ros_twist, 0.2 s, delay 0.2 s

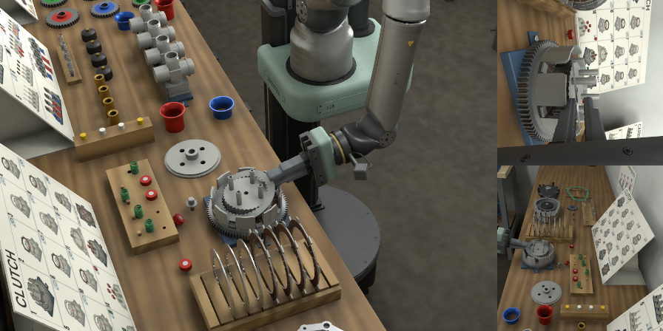R 373 -255 78, 0 -98 -21, 0 -21 98, 9. Base. Camera 1284 -608 1024, -69 23 -68, 36 93 -5

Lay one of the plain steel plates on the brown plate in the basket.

twist: {linear: {x: 0.001, y: 0.044, z: 0.010}, angular: {x: 0.00, y: 0.00, z: 0.00}}
gripper: {position: 0.009}
cmd_vel: {linear: {x: 0.000, y: 0.000}, angular: {z: 0.00}}
